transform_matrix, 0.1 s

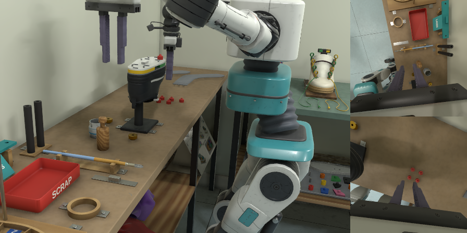R 418 -238 122, 1 0 -100, 22 -98 0, 29. L 396 363 296, 0 0 -100, 100 0 0, 30. Base. Camera -19 1282 485, 24 -91 -32, -96 -27 4
right matrix: 0.977 0.215 0.005 0.418 0.215 -0.977 0.004 -0.238 0.006 -0.003 -1.000 0.122; gripper: 0.029
left matrix: 0.005 1.000 -0.001 0.396 1.000 -0.005 -0.003 0.363 -0.003 -0.001 -1.000 0.296; gripper: 0.030
base: 0.000 0.000 0.000

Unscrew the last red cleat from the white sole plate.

right matrix: 0.992 -0.125 -0.003 0.418 -0.125 -0.992 0.003 -0.228 -0.003 -0.003 -1.000 0.187
